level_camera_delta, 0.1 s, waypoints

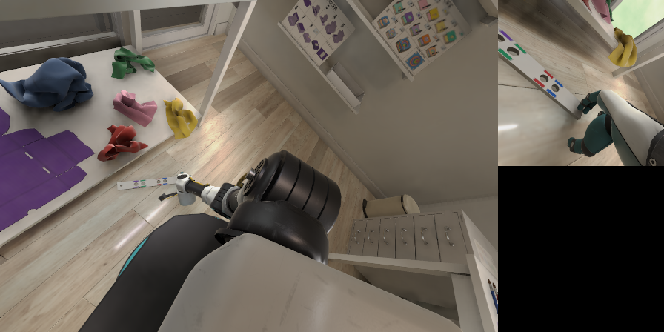R 94 982 281, 17 98 5, -27 0 96, 56, tips 15 11 124, 23 82 125, 6 83 125, -10 40 65, -22 39 59. Base. Head -67 53. Camera 1007, 43 81 40, 88 -47 0

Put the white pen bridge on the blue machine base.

R500500500500500501499t500500500i500500499m500499500r500500499l500500500 B494491500 E504498
